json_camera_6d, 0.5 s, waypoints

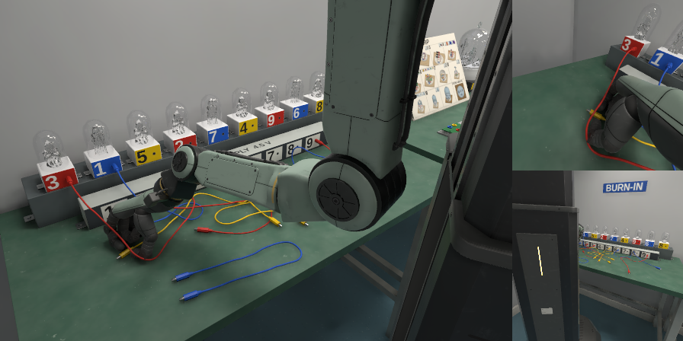R -276 181 784, -18 96 20, -87 -25 42, 11, tips 23 35 129, 23 78 130, 8 52 89, -13 48 79. Base. Camera 554, 0 -86 -51
{"arm": {"position": [-0.276, 0.181, 0.784], "rotation": [-0.452, 0.103, -0.886, -0.874, -0.249, 0.416], "gripper": 0.011, "thumb": [0.023, 0.035, 0.129], "index": [0.023, 0.078, 0.130], "middle": [0.008, 0.052, 0.089], "ring": [-0.013, 0.048, 0.079]}, "base": [0.000, 0.000, 0.000]}

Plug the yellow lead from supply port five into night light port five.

{"arm": {"position": [-0.276, 0.183, 0.785], "rotation": [-0.451, 0.104, -0.887, -0.875, -0.248, 0.416], "gripper": 0.003, "thumb": [0.022, 0.039, 0.129], "index": [0.025, 0.070, 0.130], "middle": [0.007, 0.052, 0.089], "ring": [-0.013, 0.049, 0.079]}, "base": [0.000, 0.000, 0.000]}
